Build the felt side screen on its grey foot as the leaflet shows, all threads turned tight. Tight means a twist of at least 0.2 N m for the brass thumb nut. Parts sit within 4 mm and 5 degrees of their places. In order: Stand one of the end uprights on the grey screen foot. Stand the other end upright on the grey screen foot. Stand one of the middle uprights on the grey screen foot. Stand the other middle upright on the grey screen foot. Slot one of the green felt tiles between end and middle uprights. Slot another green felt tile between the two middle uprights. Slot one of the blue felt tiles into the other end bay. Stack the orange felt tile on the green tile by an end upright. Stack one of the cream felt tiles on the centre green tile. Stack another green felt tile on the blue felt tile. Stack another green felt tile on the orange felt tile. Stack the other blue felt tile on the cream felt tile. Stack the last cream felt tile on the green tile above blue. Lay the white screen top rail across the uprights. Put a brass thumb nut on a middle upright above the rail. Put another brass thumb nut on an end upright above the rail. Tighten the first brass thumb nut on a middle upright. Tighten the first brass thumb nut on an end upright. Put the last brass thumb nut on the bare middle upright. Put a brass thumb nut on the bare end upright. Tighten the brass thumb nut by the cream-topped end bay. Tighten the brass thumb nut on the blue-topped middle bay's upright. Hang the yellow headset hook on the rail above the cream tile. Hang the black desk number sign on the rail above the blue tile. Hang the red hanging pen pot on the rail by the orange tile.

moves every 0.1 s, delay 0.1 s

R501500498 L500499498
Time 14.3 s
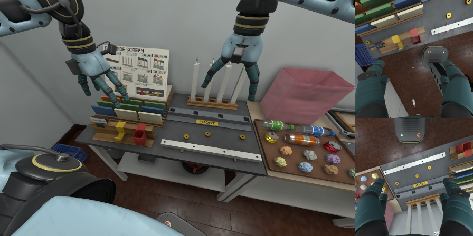C546 R537549328500600500410500544112t519434631i519566631m481566631r481434631e568509259 L444558329500600500590500456112t519566631i519434631m481434631r481566631e394515272 E527547

B503497504
B512490515
B524482528
B535474540
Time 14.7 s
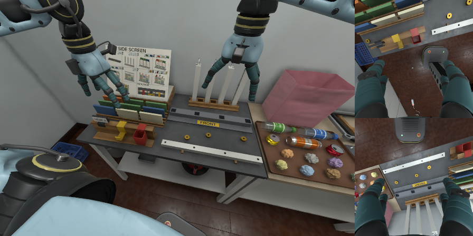C546 R538548328501600500410501544112t519434631i519566631m481566631r481434631e571509260 L444558329501600500590499456112t519566631i519434631m481434631r481566631e396515273 E527547

R505501502 B543469548
L504500502 B546466553
B545467553
B541470548
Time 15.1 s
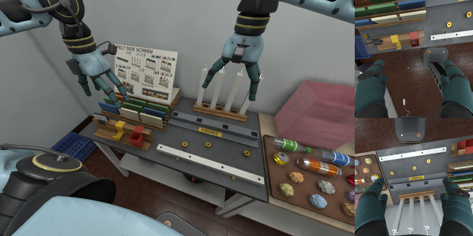C546 R537549328500600499410500544112t519434631i519566631m481566631r481434631e567509259 L443558329500600500590500456112t519566631i519434631m481434631r481566631e393515272 E527547

B534475539
B524482528
B511491514
hold
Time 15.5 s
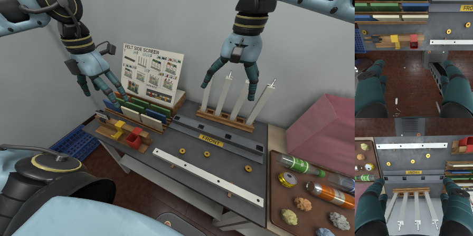C547 R536549327500600499410500544112t519434631i519566631m481566631r481434631e567509258 L443558329500600500590500456112t519566631i519434631m481434631r481566631e392515271 E527547

hold
hold
hold
R505502501
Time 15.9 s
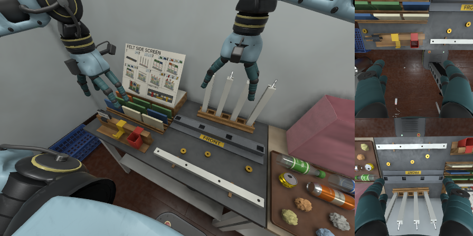C546 R537549328500600500410501544112t519434631i519566631m481566631r481434631e569509260 L444558329500600500590500456112t519566631i519434631m481434631r481566631e395515272 E527547

hold
hold
hold
hold
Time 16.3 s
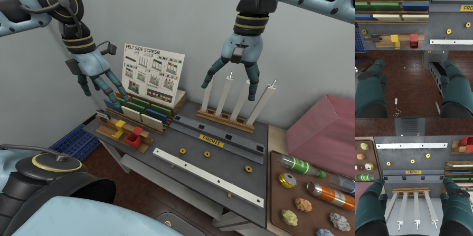C546 R537549328500600500410500544112t519434631i519566631m481566631r481434631e568509259 L443558329500600500590500456112t519566631i519434631m481434631r481566631e394515272 E527547

hold
hold
E496499
E476496
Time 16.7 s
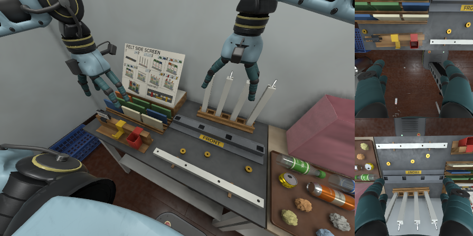C546 R537549328500600500410500544112t519434631i519566631m481566631r481434631e568509259 L443558329500600500590500456112t519566631i519434631m481434631r481566631e394515272 E527547

E448491
E423486
E417485
E434488
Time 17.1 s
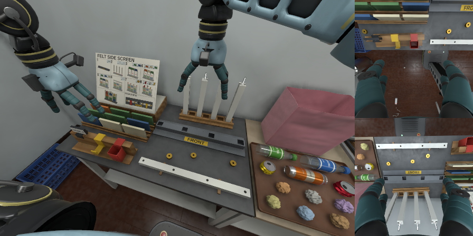C544 R509550333500600500402500519112t519434631i519566631m481566631r481434631e558510275 L419559309500600500598500481112t519566631i519434631m481434631r481566631e386516241 E512544

hold
hold
hold
hold
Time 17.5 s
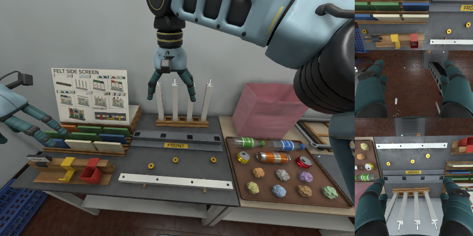C542 R495550333500600500400500506112t519434631i519566631m481566631r481434631e551511282 L409560297500600500600500494112t519566631i519434631m481434631r481566631e385517225 E504542

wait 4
R503499501503500499500
R507498506507500497500
R513496512512500495500
R518493518518500494500
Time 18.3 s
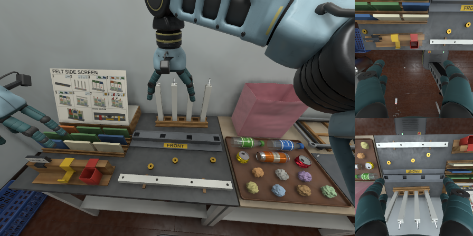C542 R496550334502600504400502506112t519434631i519566631m481566631r481434631e552510281 L408560297500600500600500495112t519566631i519434631m481434631r481566631e385517225 E504542

R523488524524499492500
R527482529530498490500e519485489
R530474532535495488500e523484486
R529465532540491487500e526482482
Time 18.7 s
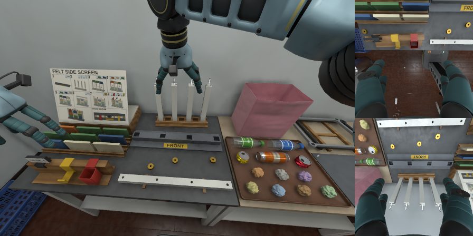C542 R504546343511594531401510506112t519434631i519566631m481566631r481434631e558505278 L408560297500600500600500495112t519566631i519434631m481434631r481566631e385517225 E504542

R526455530544487485500e529479477
R520446523547481484500e532478472
R510440513549475483500e535479468
R501444502548472482500e535483468
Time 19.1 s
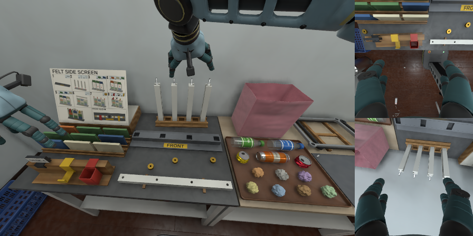C542 R512531355515565574403524499112t519434631i519566631m481566631r481434631e568498269 L408560297500600500600500495112t519566631i519434631m481434631r481566631e385517225 E504542

R492459498543474485500e529491478
R475470498538470487500e524500492
R452471495535459486500e523509504
R434468484534449481500e526516510
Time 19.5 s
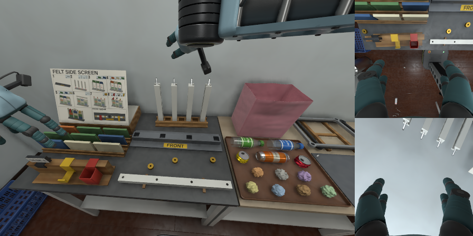C542 R507516356494521598412544485112t519434631i519566631m481566631r481434631e577496265 L408560297500600500600500495112t519566631i519434631m481434631r481566631e385517226 E504542

R428470466535443475500
R433479447537443470500
R444493433540445465500
R458510427541449461500e532527512
